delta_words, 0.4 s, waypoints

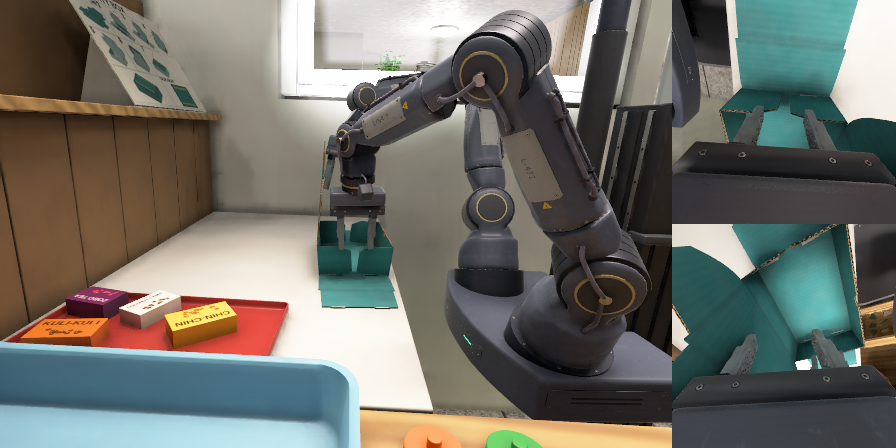R 20 148 947, -20 97 -15, 93 14 -33, 71. L 50 242 790, 3 99 16, -100 3 -3, 52. Base. Camera 323, 1 25 97, 100 -3 0

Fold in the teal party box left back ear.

R left 47 down 1 near 7 tipnear 1 cw 8 tipright 1 L down 14 near 1 tipnear 1 tipright 1 open 2 B500500500
